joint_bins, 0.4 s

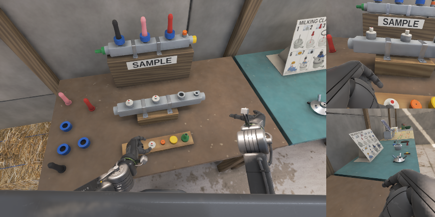R joints -21 11 2 131 -25 -65 103, 430 -311 186, 73 16 -67, 21 -98 0, 60, tips 13 -11 103, 13 88 104, 5 37 62, -9 33 55, -18 32 51. L joints -12 36 -52 119 -40 -52 127, 342 75 71, 38 -58 -72, -84 -54 0, 22, tips 12 -15 105, 12 -63 106, 6 -37 62, -8 -33 56, -18 -33 50. Torso joints 855. Base. Head 1 58. Camera 120 1 710, 53 1 -85, 1 -100 0

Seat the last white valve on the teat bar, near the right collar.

128 128 128 128 128 128 128 189 128 128 128 128 128 128 128 128 128 128 128 128 128 128 128 131 115 128 104 119 140 134 38 128 124 128 128 134 128 128 128 128 128 128 128 128 128 128 128 128 128 128 128 128
